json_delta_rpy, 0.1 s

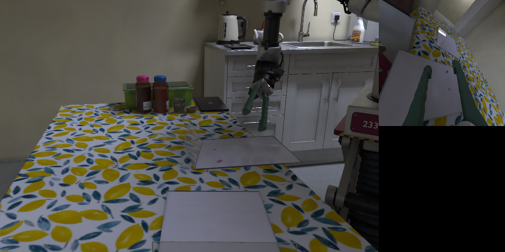R 159 -350 102, 88 24 -41, 47 -50 73, 57. Camera 1047 23 395, -78 -53 -32, -56 83 0

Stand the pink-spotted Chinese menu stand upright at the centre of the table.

{"arm": {"position": {"x": -15.9, "y": 17.0, "z": -6.7}, "rotation": {"roll": -2.4, "pitch": -2.0, "yaw": 0.0}}}
